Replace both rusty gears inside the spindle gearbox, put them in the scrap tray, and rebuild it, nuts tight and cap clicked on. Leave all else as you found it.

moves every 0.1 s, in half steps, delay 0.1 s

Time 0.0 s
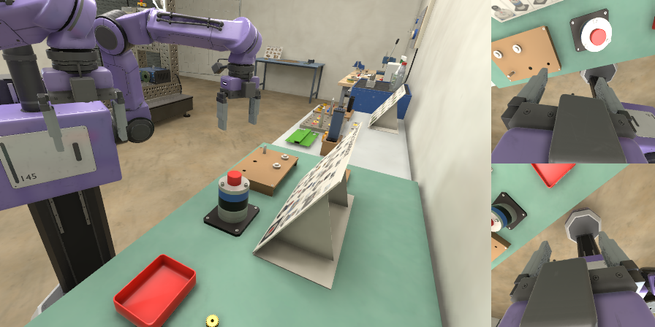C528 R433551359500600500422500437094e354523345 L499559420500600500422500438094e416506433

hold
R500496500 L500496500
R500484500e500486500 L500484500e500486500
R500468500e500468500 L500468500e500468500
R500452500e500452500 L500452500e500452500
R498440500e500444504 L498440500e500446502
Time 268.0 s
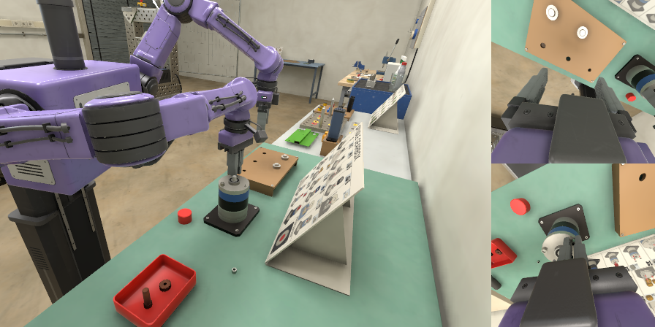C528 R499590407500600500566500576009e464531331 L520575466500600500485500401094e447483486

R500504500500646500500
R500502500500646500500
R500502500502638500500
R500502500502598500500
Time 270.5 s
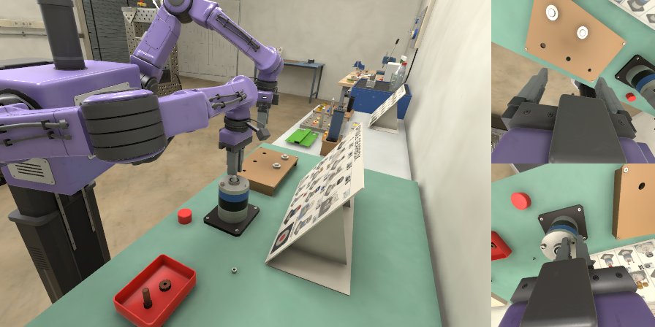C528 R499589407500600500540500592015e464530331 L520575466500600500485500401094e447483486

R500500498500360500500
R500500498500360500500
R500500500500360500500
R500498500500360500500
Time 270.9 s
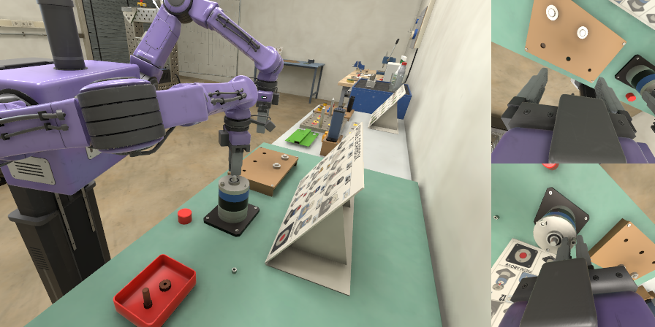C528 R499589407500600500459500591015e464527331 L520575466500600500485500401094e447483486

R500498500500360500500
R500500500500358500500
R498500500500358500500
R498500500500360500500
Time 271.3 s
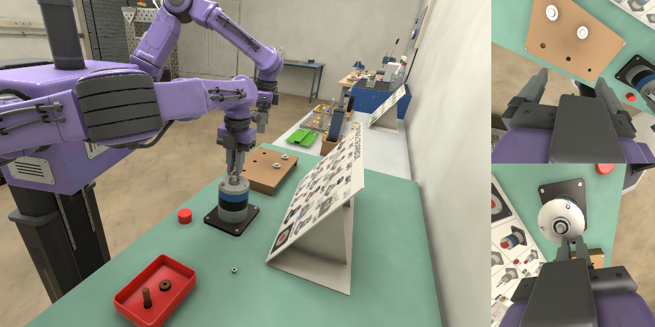C528 R499589407500600500405500531015e463524332 L520575466500600500485500401094e447483486

R500500500500360500500
R500500500500360502500
R500500500500360502500
R500500500500360500500
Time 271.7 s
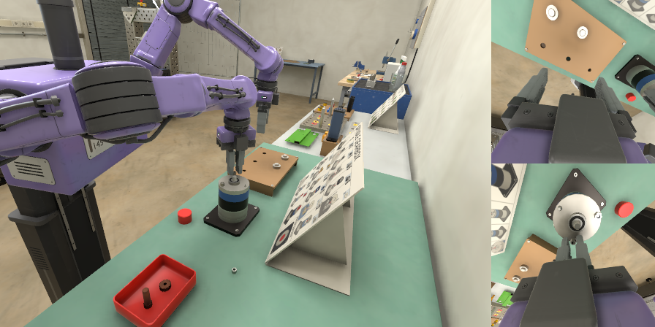C528 R499589407500600500413500451015e462522332 L520575466500600500485500401094e447483486

R500500500500360500500
R500502500500366500500
R500506500500376500500
R500508500500404500500
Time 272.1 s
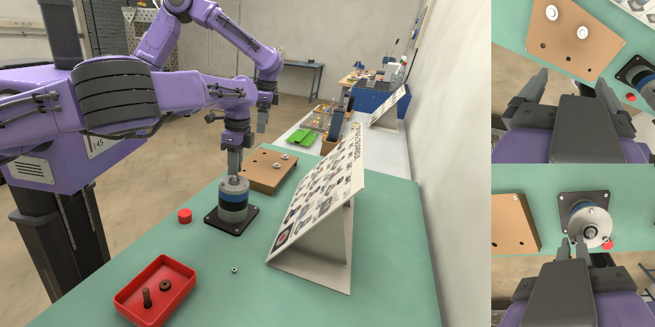C528 R499589407500600500477500403015e462521333 L520575466500600500485500401094e447483486

R500506500500444500500
R500502500500476500485
hold
hold
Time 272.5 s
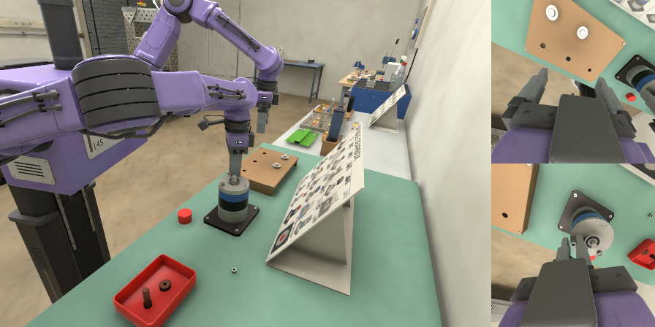C528 R499590407500600500519500402009e462521333 L520575466500600500485500401094e447483486

hold
R498500500500528500500
R498500500500574500500
R498500500500616500500
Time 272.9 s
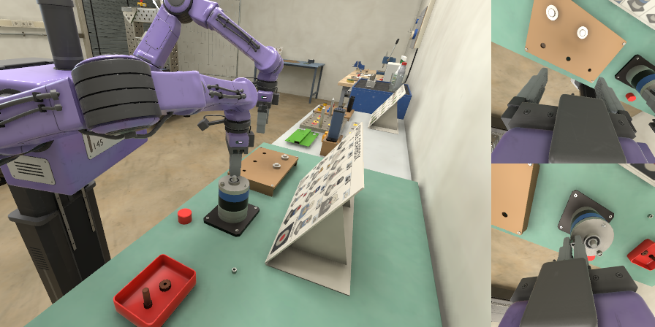C528 R499590407500600500517500401009e462521333 L520575466500600500485500401094e447483486

R498500500500638500500
R498500500500644500500
R500500500500646500500e504516494
R500500500500646500500
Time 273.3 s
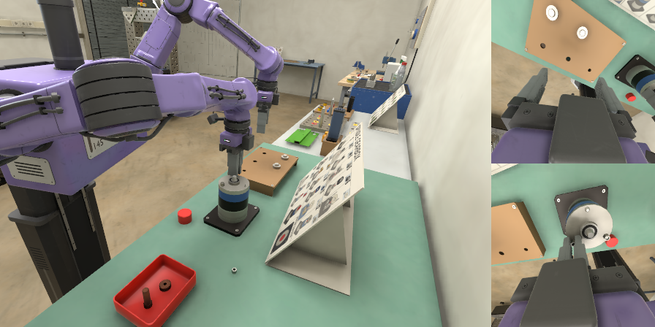C528 R499590407500600500446500416009e462522333 L520575466500600500485500401094e447483486

R500500500502648500500
R500500500502648500500
R500500502500648500500
R500500502500648500500
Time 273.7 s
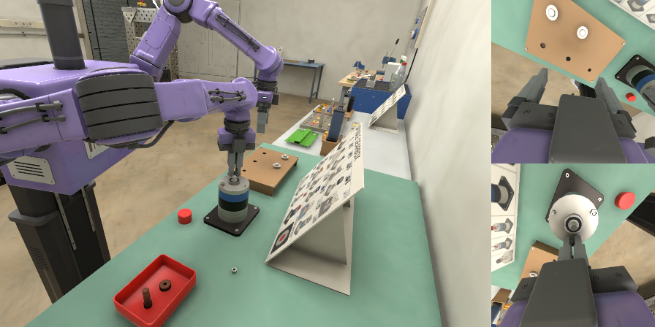C528 R499590407500600500401500487009e463525332 L520575466500600500485500401094e447483486

R500500502500648500500
R502500502500648498500
R502500500500646498500
R502500500500646498500
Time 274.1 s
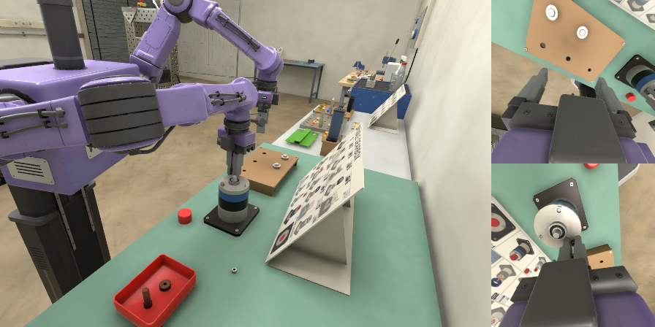C528 R499591407499600500426500568009e464527331 L520575466500600500485500401094e447483486

R502500500500646498500
R502500500500648500500
R502500500500648500500
R502500500500648500500
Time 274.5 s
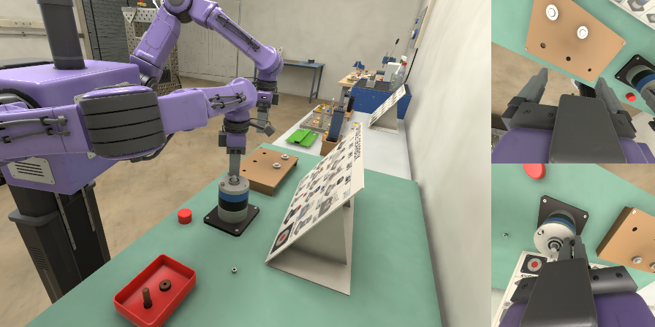C528 R499591407500600500504500600009e464529331 L520575466500600500485500401094e447483486

R502500500500648500500
R502500498500648500500
R502500498500648500500
R502500498500648500500
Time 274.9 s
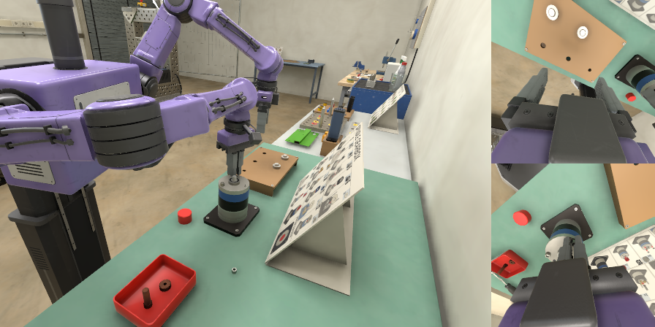C528 R499591407500600500579500561009e465533330 L520575466500600500485500401094e447483486

R502500498500648500500e504530500
R500500498500622500500
R500500498500574500500
R500500498500532500500
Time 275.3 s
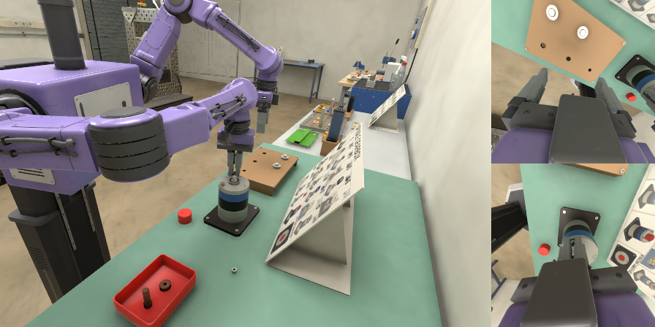C528 R499591407500600500598500481009e465537330 L520575466500600500485500401094e447483486

hold
hold
hold
R500500498500498500510
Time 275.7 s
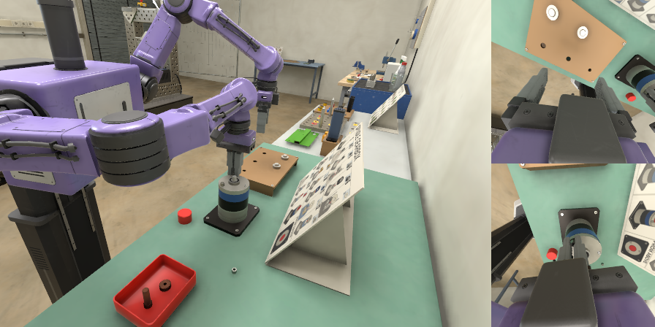C528 R499591407500600500595500467009e465538330 L520575466500600500485500401094e447483486

R500500498500498500506
R500498498500492500500
R498494500500460500500
R498490502500422500500
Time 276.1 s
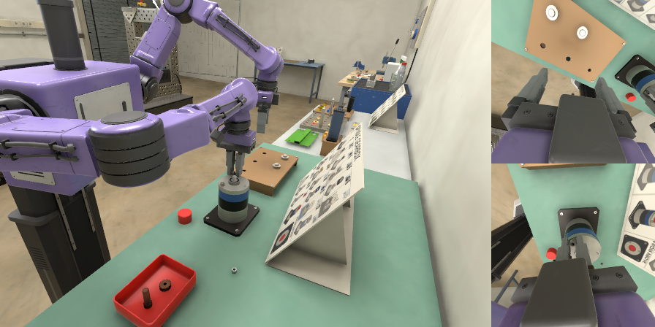C528 R499591407500600500595500469015e465538330 L520575466500600500485500401094e447483486

R500490502500390500500
R500494500500372500500
R500498500500364500500
R500500500500360500500
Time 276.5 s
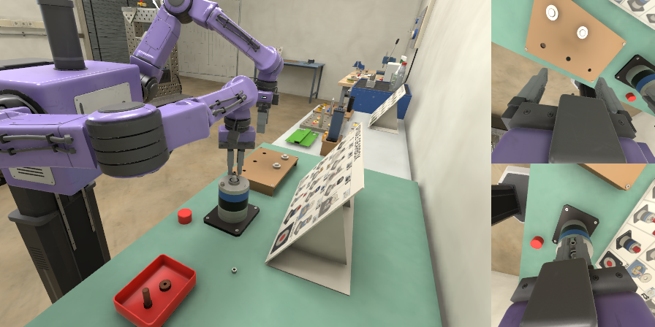C528 R499589407500600500597500523015e465534330 L520575466500600500485500401094e447484486

R500500500500360500500
R500500500500360500500
R500500500500360500500
R500498498500360498500
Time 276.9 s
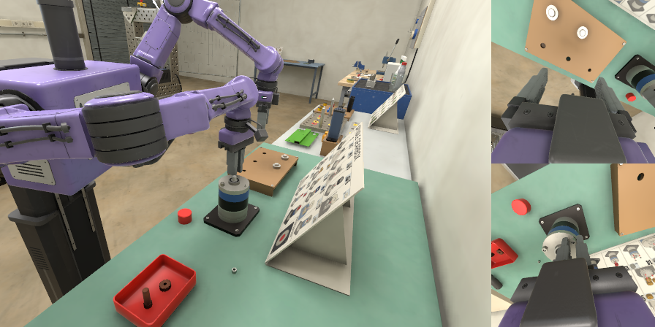C528 R499589407499600500549500587015e464531331 L520575466500600500485500401094e447484486

R498498498500360500500
R500498498500358500500
R500500500500358500500
R500500500502360500500
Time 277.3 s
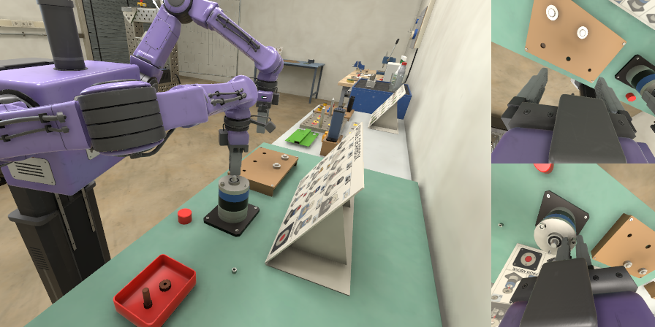C528 R499589407500600500469500595015e464527331 L520575466500600500485500401094e447484486

R500500500500360500500
R500500500500360500500
R500500500500360500500
R500500500500360500500
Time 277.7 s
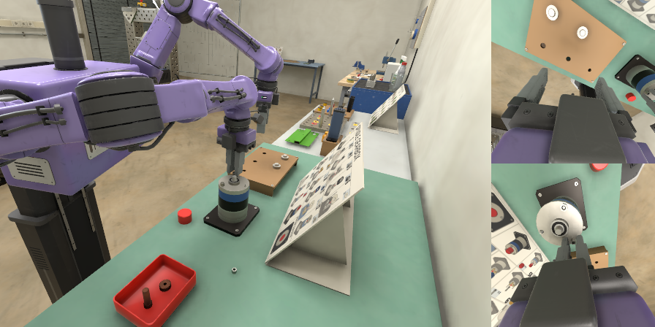C528 R499589407500600500409500541015e463525332 L520575466500600500485500401094e447484486

R500500500500360500500
R500500500500360500500
R498500500500360502500
R498498500500360500500
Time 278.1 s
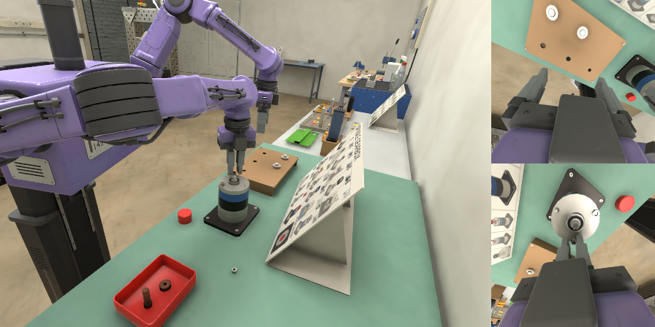C528 R499589407500600500408500460015e463523332 L520575466500600500485500401094e447484486

R500498500500360500500
R500500500500360500500
R500506500500370500500
R500510500500388500500
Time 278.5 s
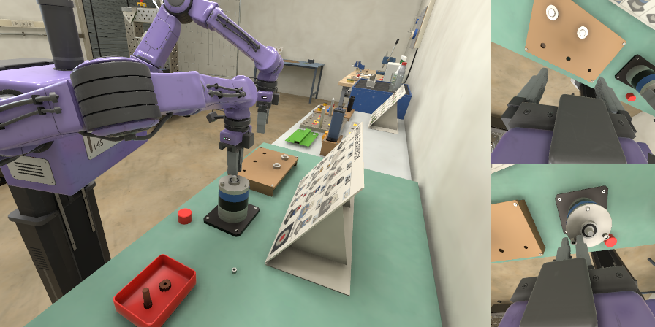C528 R499589407500600500468500405015e462521332 L520575466500600500485500401094e447484486

R500508500500424500500
R500506500500462500485
hold
hold
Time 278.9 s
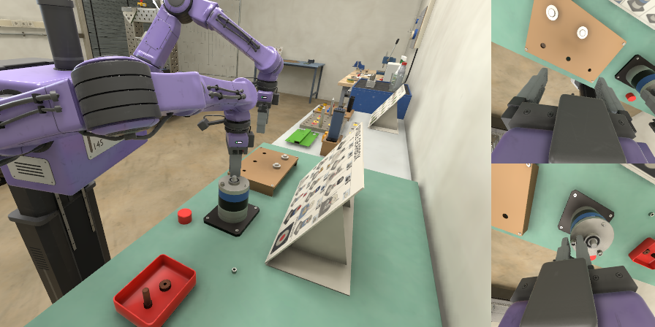C528 R499591407500600500519500402010e462521333 L520575466500600500485500401094e447484486

hold
R500500500500508500500
R500500500500548500500
R500500500500594500500
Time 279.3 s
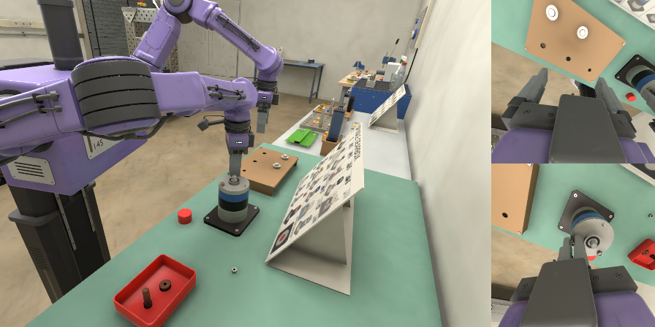C528 R499591407500600500517500401009e462521333 L520575466500600500485500401094e447483486

R500500500500630500500
R500500500500642500500
R500500500500646500500
R500500500500648500500
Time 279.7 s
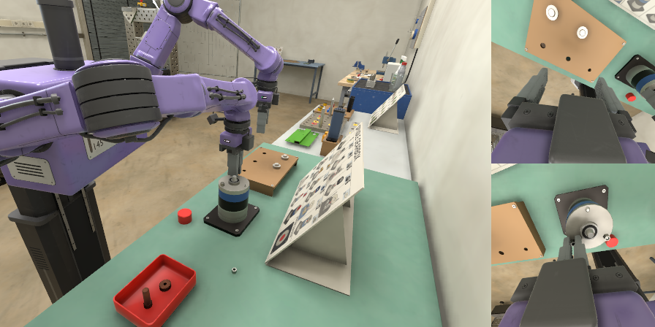C528 R499591407500600500447500415009e462522332 L520575466500600500485500401094e447484486

R500500500500648500500
R500500500500648500500
R500500500500646500500e504518494
R500500500500648500500
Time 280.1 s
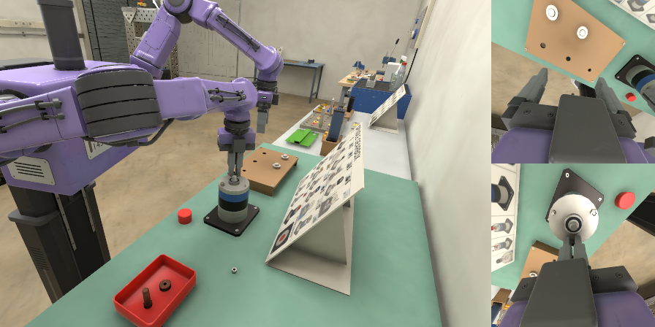C528 R499591407500600500401500487009e463524332 L520575466500600500485500401094e447484486

R500500500500648500500
R500500500500648500500
R502500500500648500500
R502500500500646498500
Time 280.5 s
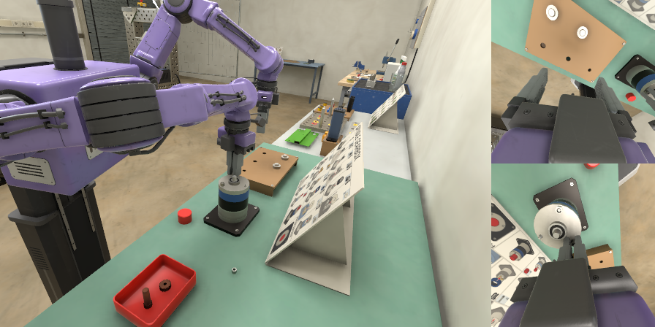C528 R499591407500600500426500567009e463527331 L520575466500600500485500401094e447483486

R502500500500646498500
R502500500500648498500
R502500500500648500500
R502500500500648500500
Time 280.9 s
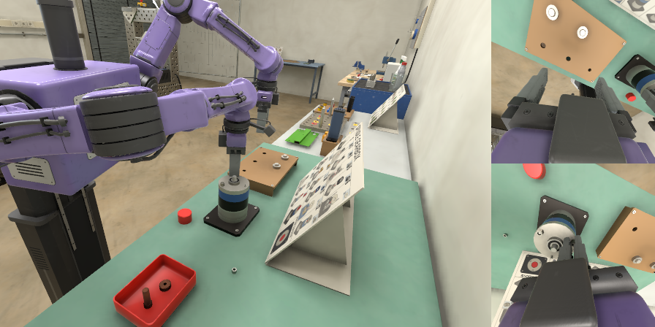C528 R499591407500600500504500600009e464529331 L520575466500600500485500401094e447483486

R502500500500648500500
R502500500500648500500
R502500498500648500500
R502500498500646500500
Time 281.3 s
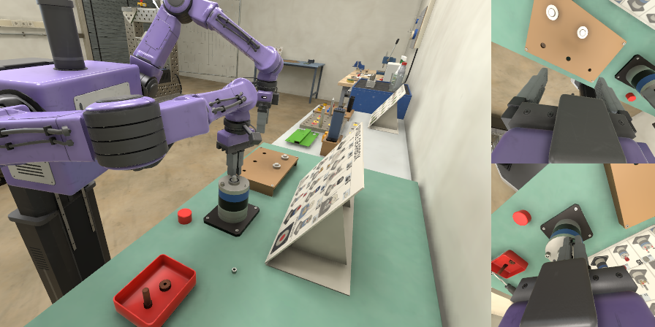C528 R499591407500600500579500561009e465532330 L520575466500600500485500401094e447483486

R502500498500646500500
R502500498500640500500
R500500498500600500500
R500500498500554500500
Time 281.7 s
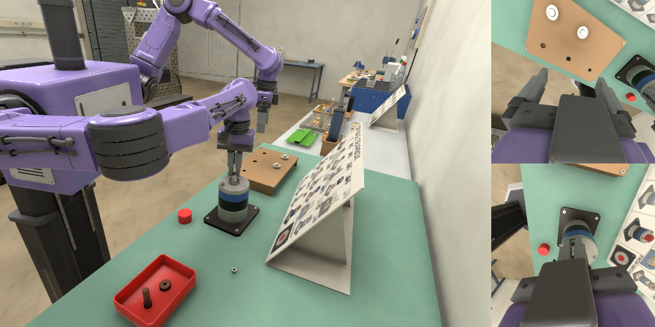C528 R499591407500600500598500482009e465536330 L520575466500600500485500401094e447483486

hold
hold
hold
hold
R500500498500498500510
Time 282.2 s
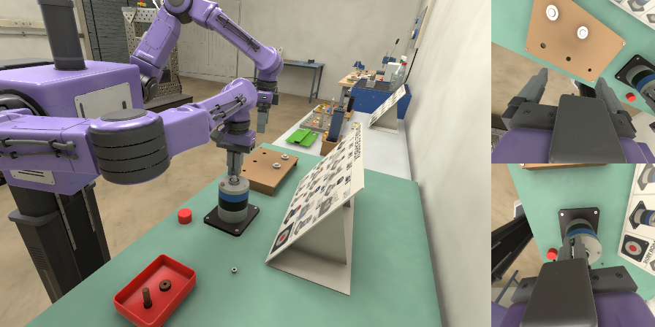C528 R499591407500600500595500467009e465537330 L520575466500600500485500401094e447483486

R500500498500498500506
hold
hold
R500496500500478500500
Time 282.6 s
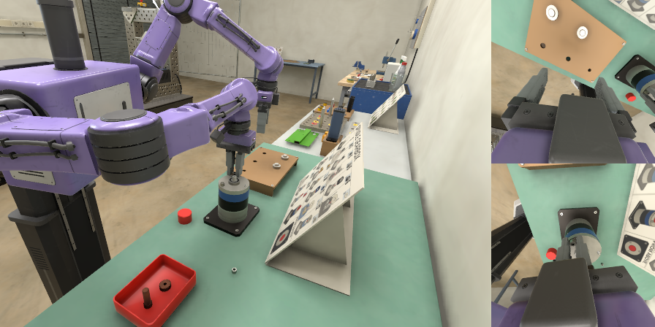C528 R499591407500600500595500468015e465537330 L520575466500600500485500401094e447483486

R500490500500442500500
R500488500500404500500
R498492500500378500500
R498496500500366500500
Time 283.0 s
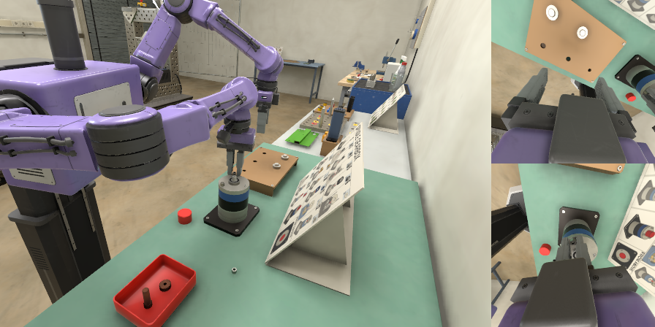C528 R499590407500600500600500495015e465535330 L520575466500600500485500401094e447483486

R500498500500362500500
R500500500500360500500
R500500500500360500500
R500500500500360500500
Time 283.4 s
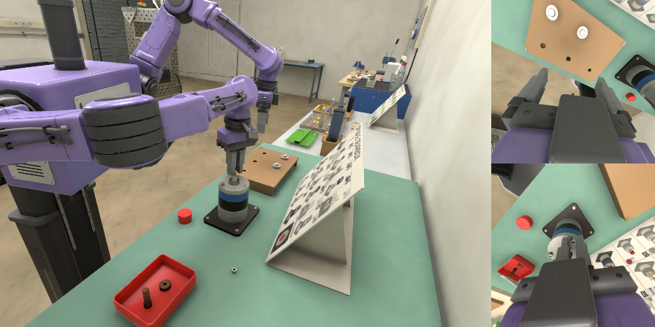C528 R499589407500600500573500568015e464531330 L520575466500600500485500401094e447483486

R500498500500360498500
R500500500500360500500
R500500500500360500500
R500500500500360500500
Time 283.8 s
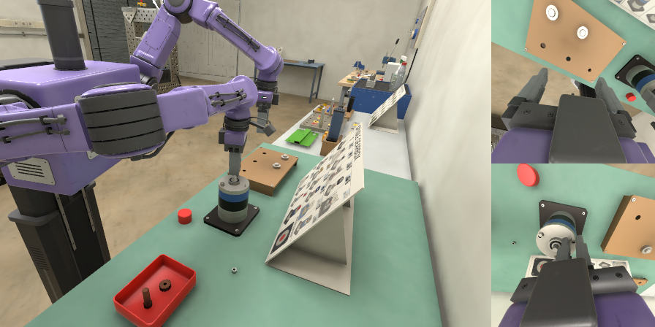C528 R499589407500600500499500600015e464528331 L520575466500600500485500401094e447483486

R500498500500360500500
R500500500500360500500
R498500500500360500500
R500500500500360500500
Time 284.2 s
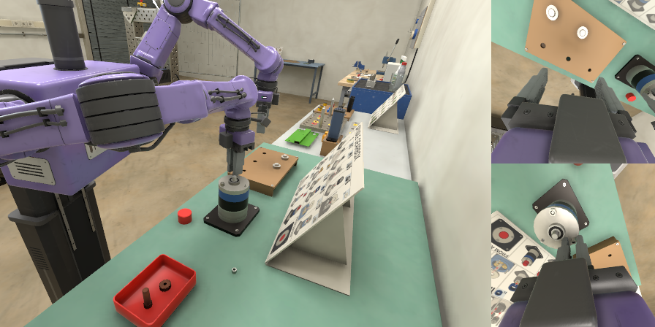C528 R499589407500600500426500567015e463525332 L520575466500600500485500401094e447483486

R500500500500358500500
R500500500500358500500
R500500500500360500500
R498498500500360502500
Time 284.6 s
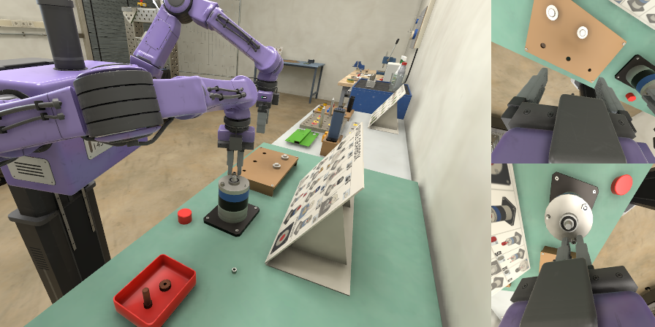C528 R499589407500600500401500490015e463523332 L520575466500600500485500401094e447483486

R500498500500360502500
R500498500500360500500
R500500500500360500500
R500504500500366500500
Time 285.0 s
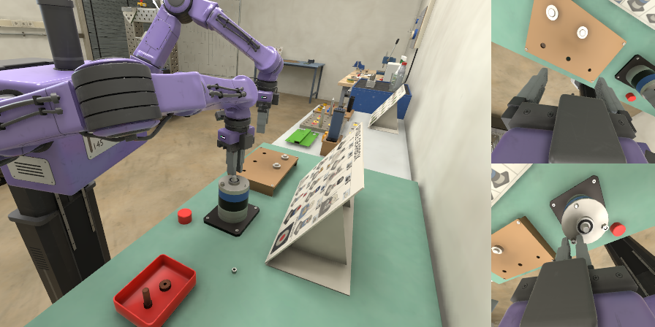C528 R499589407500600500432500426015e462522333 L520575466500600500485500401094e447483486

R500510498500376500500
R500510500500404500500
R500508500500444500500
R500504500500476500485
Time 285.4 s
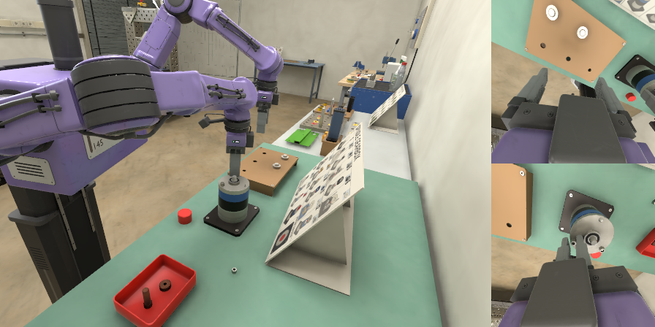C528 R499590407500600500510500400015e462521333 L520575466500600500485500401094e447483486

hold
hold
hold
R498500500500528500500
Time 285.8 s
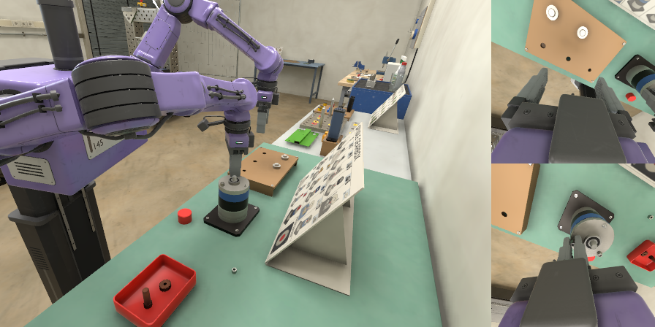C528 R499591407500600500520500402009e462521333 L520575466500600500485500401094e447483486

R498500500500574500500
R498500500500616500500
R498500500500638500500
R498500500500644500500
